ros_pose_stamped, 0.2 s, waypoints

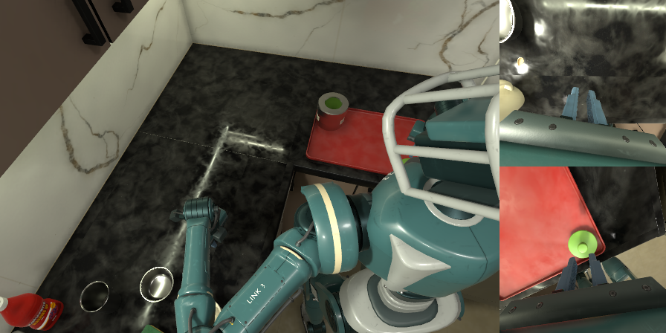R 316 -195 91, 0 0 -100, -65 -76 0, 24. L 150 471 80, 2 -1 -100, 80 -60 2, 17. Base. Camera -166 356 927, 54 -2 -84, -14 -99 -7
right_pose: {position: {x: 0.3161, y: -0.1948, z: 0.0908}, orientation: {x: -0.937, y: 0.349, z: -0.001, w: 0.001}}
right_gripper: {position: 0.0237}
left_pose: {position: {x: 0.1498, y: 0.4706, z: 0.0802}, orientation: {x: 0.895, y: 0.446, z: 0.006, w: 0.010}}
left_gripper: {position: 0.0170}
base: {forward: 0.0000, left: 0.0000, turn_left: 0.000}

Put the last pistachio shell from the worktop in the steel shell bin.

right_pose: {position: {x: 0.3163, y: -0.1948, z: 0.0909}, orientation: {x: -0.937, y: 0.349, z: -0.001, w: 0.001}}
left_pose: {position: {x: 0.1055, y: 0.5076, z: 0.0752}, orientation: {x: 0.910, y: 0.415, z: 0.006, w: 0.006}}
